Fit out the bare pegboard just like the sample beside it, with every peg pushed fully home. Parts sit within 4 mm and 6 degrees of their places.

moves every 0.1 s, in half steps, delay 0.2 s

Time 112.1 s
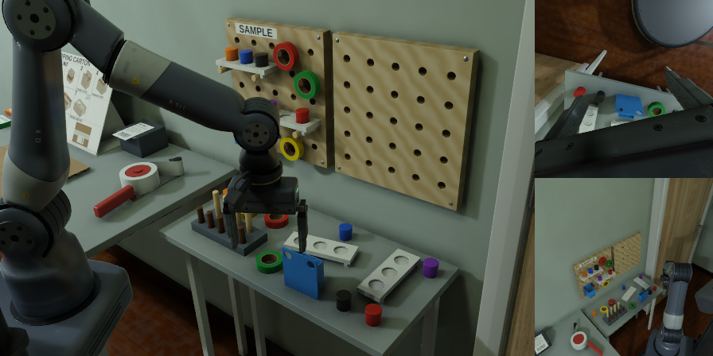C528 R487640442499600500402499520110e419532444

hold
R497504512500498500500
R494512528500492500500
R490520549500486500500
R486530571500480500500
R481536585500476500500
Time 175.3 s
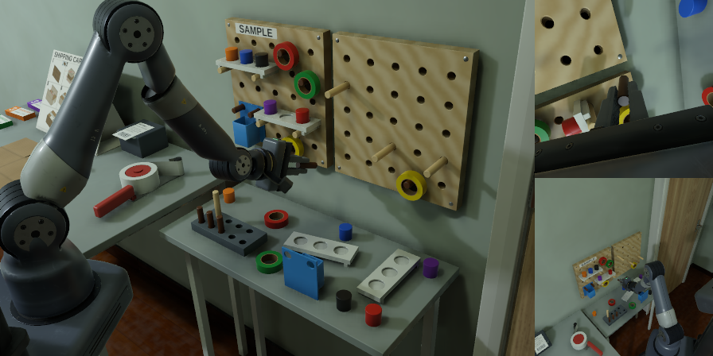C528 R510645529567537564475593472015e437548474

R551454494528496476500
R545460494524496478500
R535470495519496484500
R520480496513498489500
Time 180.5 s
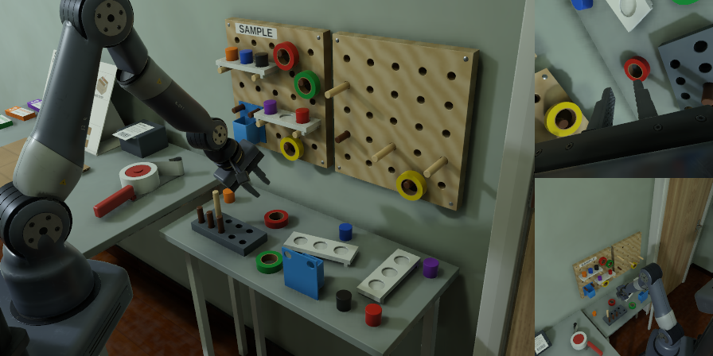C528 R482661531542583537432556452029e424542480

R438530501478504526500
R440530501478504528500
R442530501480504528500
R444528501482504527500
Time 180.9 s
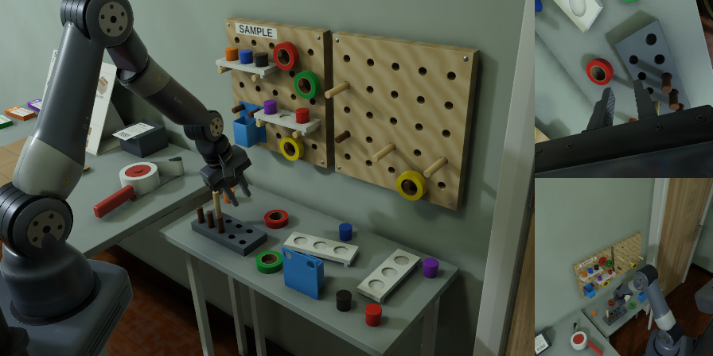C528 R467669531522596517421528446029e422544485

R456524500484504521500
R470518500489502515500
R484510501495502510500
hold
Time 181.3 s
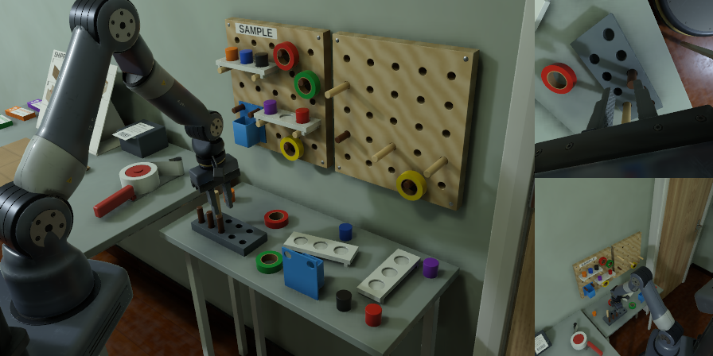C528 R457675532506600503416507446029e423549492

hold
hold
hold
hold
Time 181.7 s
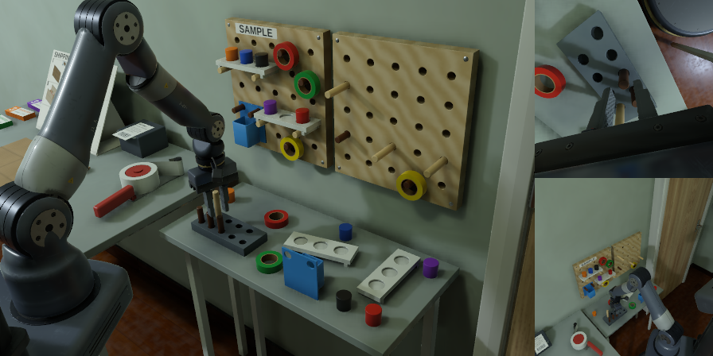C528 R454677532500600500415500447029e424550493

R500498498
R500498496
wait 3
R500518498
R500538498500498500500
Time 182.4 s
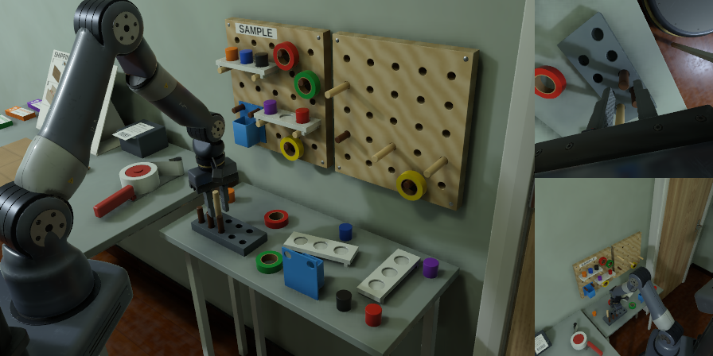C528 R454677532500600500415500447029e424550493

R500544498
R500536498
R500520498
R500506500
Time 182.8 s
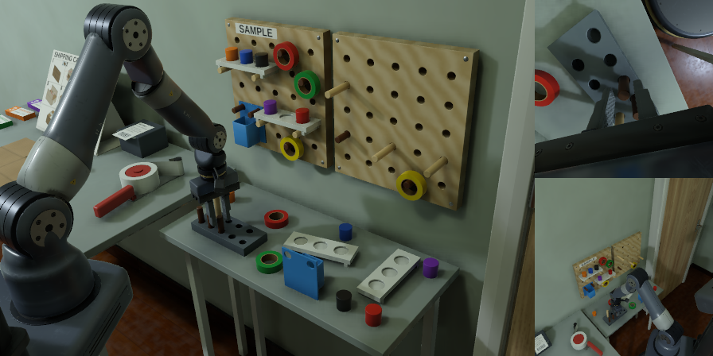C528 R454684531500600500416500446029e427554496

hold
hold
R498498498502500498471
hold
R498500498500500500500
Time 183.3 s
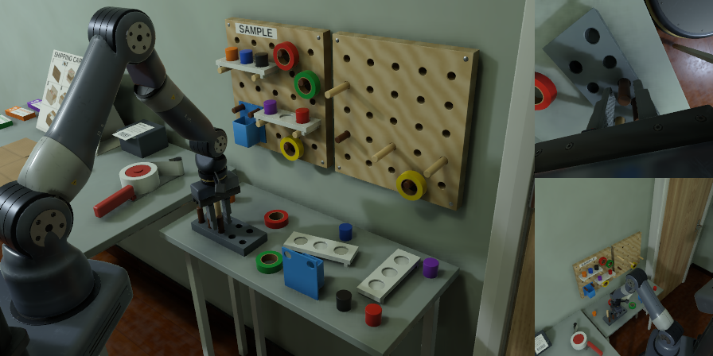C528 R454686531500600500416500446029e428555498

R500500500
hold
hold
R500496498
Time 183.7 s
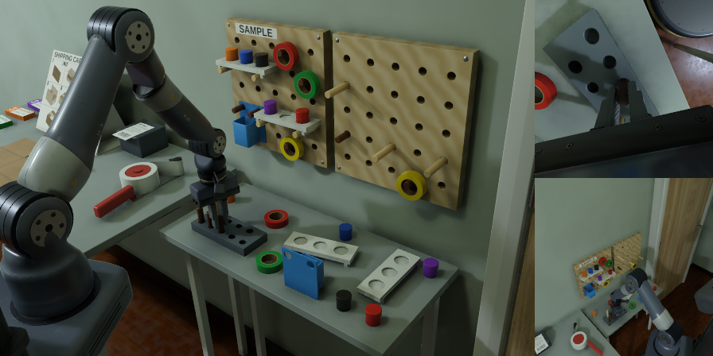C528 R454686531500600500416500446015e427555497

R500480498
R500462498
R510460499504502494500
R522466500509506489500
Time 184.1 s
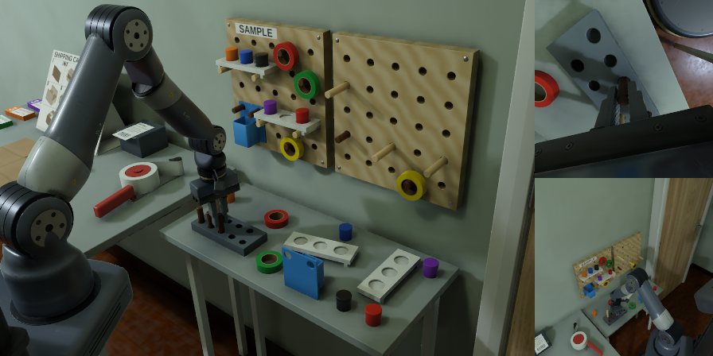C528 R454683531500600500416500446015e427554496

R536468499516508481500
R548468498520510476500
R556470497522512474500
R558470497524512474500
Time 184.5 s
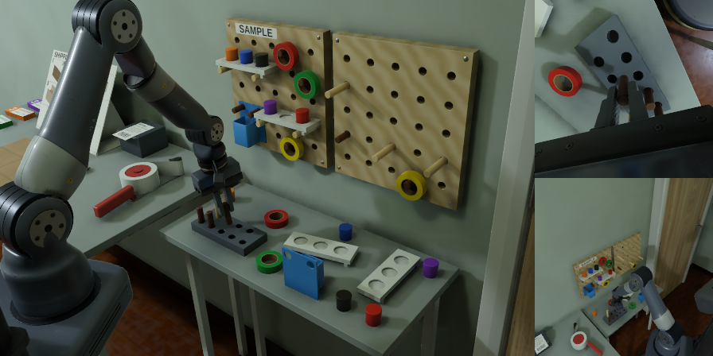C528 R460676531511599509414514451015e424548491

R561470495526512476500
R561470493526510478500
R561470493528510478500
R557470495530510478500
